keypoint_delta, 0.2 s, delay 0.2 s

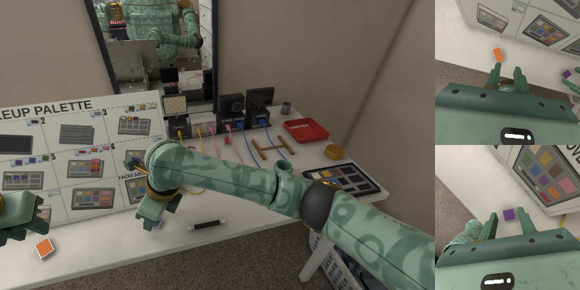R -157 454 287, -34 94 7, 25 2 97, 44. L -362 382 209, -10 96 28, 95 1 31, 29. Base. Camera 489, 0 62 78, 100 0 0

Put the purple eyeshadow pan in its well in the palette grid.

R500510502500500500499500500 L500500500 B500500500
